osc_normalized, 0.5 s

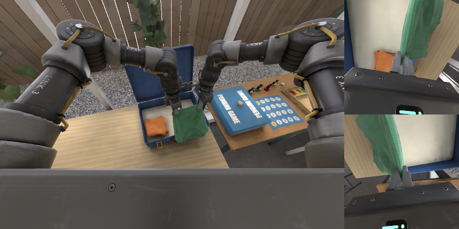R 506 -152 181, -16 8 -98, 95 28 -13, 7. L 470 -22 183, -9 -15 -99, -95 -27 13, 7. Base. Head 0 58. Camera 119 0 711, 53 0 -85, 0 -100 0

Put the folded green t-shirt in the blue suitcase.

[0.270, 0.079, -0.216, 0.000, 0.000, 0.000, 0.92, 0.272, 0.081, -0.216, -0.003, -0.008, -0.002, 0.90, 0.000, 0.000, 0.000, 0.000, 0.000]
